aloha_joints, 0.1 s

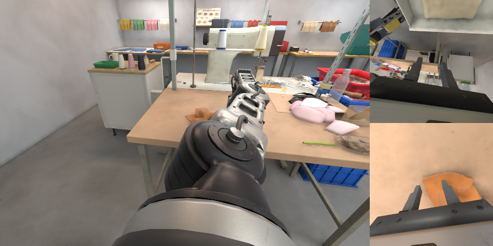R joints 111 112 -89 21 -112 88 -57, -61 -802 799, 1 -4 -100, 56 83 -3, 48. L joints 94 50 -87 90 -46 77 -68, 449 122 949, -18 -69 -70, 96 -26 1, 41. Torso joints 294. Base. Head -80 31. Camera 56 -88 1190, 15 -84 -52, -98 -18 0
[1.648, 0.868, -1.524, 1.574, -0.801, 1.337, -1.180, 0.38, 1.933, 1.957, -1.545, 0.367, -1.950, 1.531, -0.998, 0.44, 0.294, 0.000, 0.000, 0.000, -1.389, 0.550]

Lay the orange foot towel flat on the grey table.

[1.648, 0.868, -1.524, 1.573, -0.800, 1.337, -1.181, 0.38, 1.999, 1.951, -1.613, 0.334, -1.953, 1.496, -1.013, 0.44, 0.294, 0.000, 0.000, 0.000, -1.389, 0.550]
